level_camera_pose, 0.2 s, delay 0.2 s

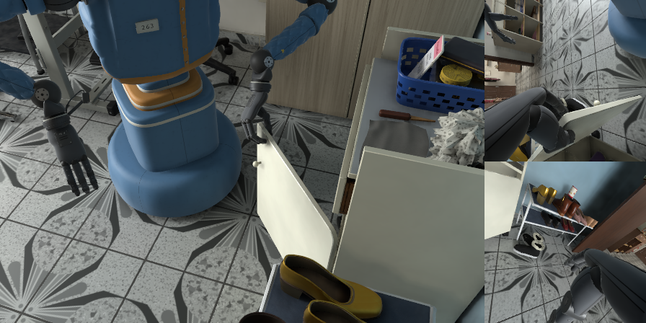R -440 866 772, 0 100 0, 45 0 -89, 96, tips 17 -13 122, 29 106 123, 6 107 125, -18 107 121. L 43 939 972, 49 80 -34, 79 -24 56, 17, tips 17 -30 123, 25 -64 124, 6 -64 125, -14 -64 121. Camera 1477, -2 73 68, 100 3 0
R390717443500600500545500411096t500500500i500500500m500500500r500500500 L511735493549580466579476556017t500500500i500500500m500500500r500500500

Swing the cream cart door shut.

L535735500548578460586469541017i500501500m500501499
